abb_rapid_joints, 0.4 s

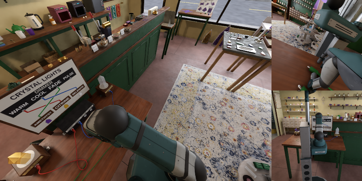R joints -83 50 104 71 -155, 127 322 819, 23 -21 -95, -45 -89 9, 25, tips 17 19 107, 17 73 108, 6 44 74. Torso joints 627. Base. Camera 13 192 1577, 60 16 -78, 25 -97 0
MoveAbsJ [-83.1,50.1,103.6,71.4,-155.0], vmax, fine, tool0;
g_MoveTo 24.7;
Set_thumb [16.5,18.9,106.5];
Set_index [16.9,73.5,107.8];
Set_middle [6.5,43.8,74.2];
Set_torso [626.6];
Set_base [0.0,0.0,0.0];

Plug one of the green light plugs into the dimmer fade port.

MoveAbsJ [-83.1,49.1,104.6,68.2,-153.4], vmax, fine, tool0;
g_MoveTo 17.2;
Set_thumb [16.5,22.5,106.5];
Set_index [17.8,65.5,107.7];
Set_middle [6.5,43.8,73.7];
Set_base [-0.1,0.0,0.0];
